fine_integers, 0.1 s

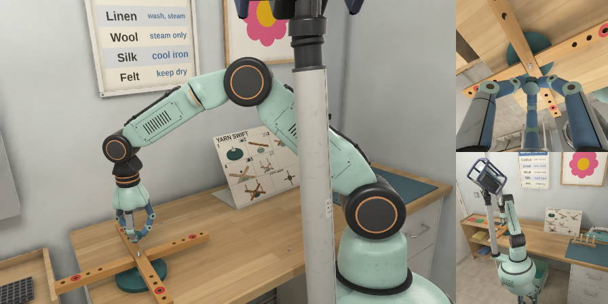R 379 417 142, 0 -1 -100, -84 -55 0, 21, tips 0 -19 146, 15 9 145, -16 9 146. Base. Camera -417 596 618, 81 -49 -31, -53 -85 -4
37900,41650,14155,27620,-14912,101,2106,0,-1927,14607,1526,943,14525,-1593,918,14590,0,0,0

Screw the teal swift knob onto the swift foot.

37639,42116,12758,27690,-14866,-25,2138,0,1150,12688,-1700,-1238,11780,1769,-1490,11590,-2,-6,-1
